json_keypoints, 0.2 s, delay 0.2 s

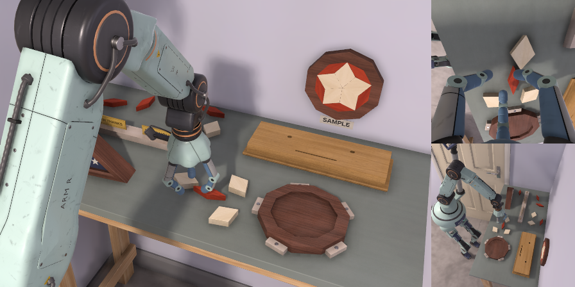R 437 131 932, 11 3 -99, 96 -27 10, 43, tips 0 -29 146, 26 15 147, -26 15 147. Base. Camera -136 -409 1621, 62 51 -59, 64 -77 1
{"arm": {"points": [424.3, 126.6, 1051.4, 407.3, 139.3, 929.1, 467.6, 122.3, 935.2], "thumb": [0.0, -29.3, 146.4], "index": [25.5, 14.9, 146.6], "middle": [-25.5, 14.9, 146.6]}, "base": [0.0, 0.0, 0.000]}

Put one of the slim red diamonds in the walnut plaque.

{"arm": {"points": [437.3, 123.3, 1050.0, 419.4, 141.7, 928.7, 472.5, 109.0, 932.0], "thumb": [0.0, -29.5, 146.4], "index": [25.1, 14.7, 146.1], "middle": [-25.2, 14.7, 146.1]}}
